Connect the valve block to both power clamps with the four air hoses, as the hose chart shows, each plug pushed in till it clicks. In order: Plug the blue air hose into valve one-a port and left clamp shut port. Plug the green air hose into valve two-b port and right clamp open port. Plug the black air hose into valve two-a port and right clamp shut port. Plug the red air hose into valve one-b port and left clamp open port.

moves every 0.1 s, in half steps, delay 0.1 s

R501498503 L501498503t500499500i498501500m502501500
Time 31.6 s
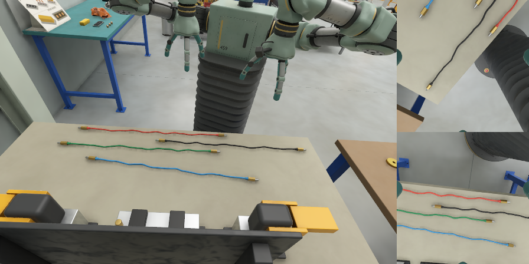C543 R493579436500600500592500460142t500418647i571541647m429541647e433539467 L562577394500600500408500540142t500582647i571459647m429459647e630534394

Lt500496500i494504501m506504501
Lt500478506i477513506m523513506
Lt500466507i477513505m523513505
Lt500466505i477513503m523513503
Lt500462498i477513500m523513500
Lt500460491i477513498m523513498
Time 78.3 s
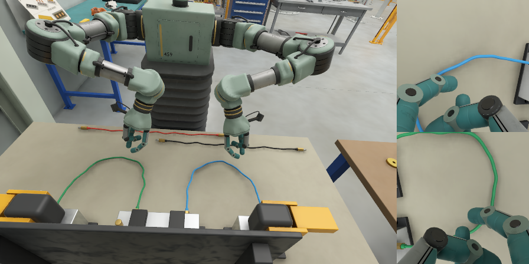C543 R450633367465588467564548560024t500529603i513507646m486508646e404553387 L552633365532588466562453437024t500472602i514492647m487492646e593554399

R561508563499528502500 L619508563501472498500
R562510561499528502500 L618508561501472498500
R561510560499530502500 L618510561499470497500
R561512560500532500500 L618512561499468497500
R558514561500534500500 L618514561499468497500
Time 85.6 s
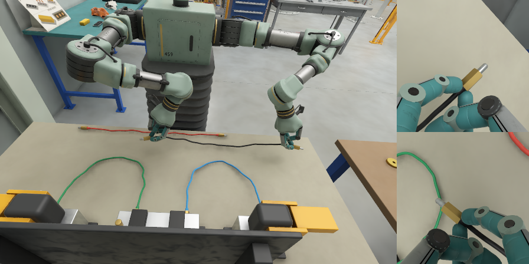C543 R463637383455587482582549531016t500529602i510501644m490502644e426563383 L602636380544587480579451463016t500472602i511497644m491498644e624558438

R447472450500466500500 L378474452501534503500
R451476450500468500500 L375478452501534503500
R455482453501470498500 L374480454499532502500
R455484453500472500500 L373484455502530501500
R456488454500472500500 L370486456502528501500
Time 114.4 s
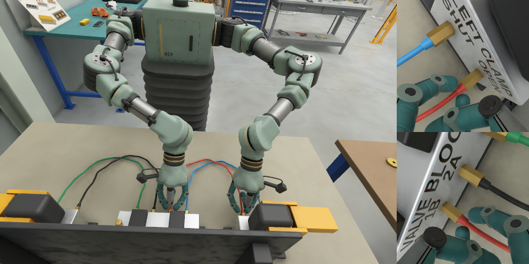C543 R489644317497588452506548588024t500528602i514508646m487507646e435571383 L545644316499589455497455411024t500472602i514492646m486492647e586564394

hold
hold
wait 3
R497498501
hold
hold
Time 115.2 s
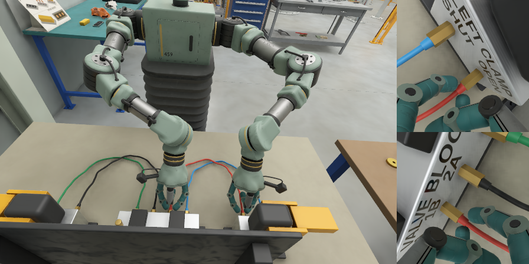C543 R489644317497588452506548588023t500528602i514507647m487507646e435571383 L545644316499589455497455411024t500472602i514492646m486492647e586564394

hold
hold
R498484511t500488523m500501500 L498484511t500512522
R497468522t500452543i507505500m492505500 L498468521t500547542i507495500m493496500
R498444539t500448538i514509500m485509500 L500444539t500552538i515491500m485492500
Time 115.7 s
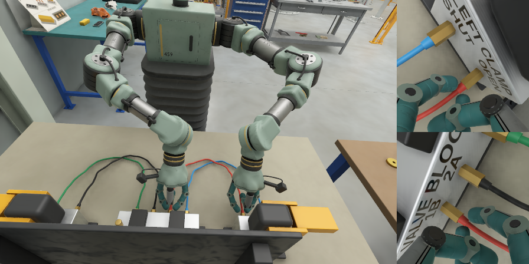C543 R489644317497588452506548588020t500523615i514507647m487508646e435571383 L545643316499589455497455411020t500477614i514492646m486492647e586563394

R497426558t500449521i518511500m481511500 L498426557t500551522i518489500m482489500e530448523
R498414574t500471506m486508500 L498414574t500529506m486492500e541438535
R498412585e472422503 L498412585t500515502e541436540
R497414590 L498414593t500506501
R497418594t500498500 L498418595
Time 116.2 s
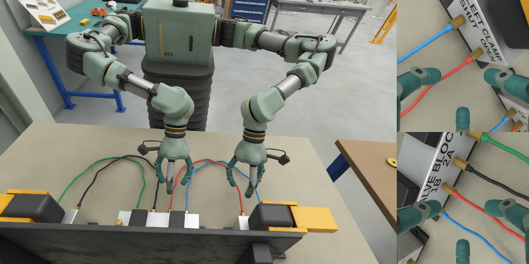C543 R489628331497588452506548587058t500463647i532519647m468519646e428558383 L545627330499589455497455411058t500536646i532481646m468482647e594552400

R497424594 L498424593
R497434590 L497434590
R498448574 L497448573
R499464555 L497464554
R498480532 L497480529
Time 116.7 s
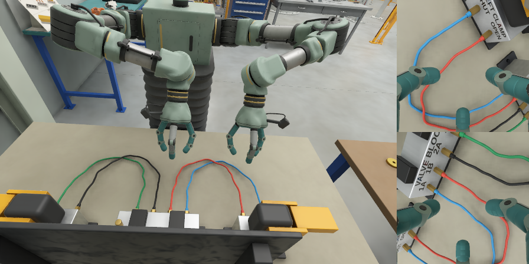C543 R489613349497588452506548587060t500462646i533519647m467519646e424543385 L545613349499589455497455411060t500538647i533481646m467481647e603542411

L498492513
hold
L498498503
hold
hold
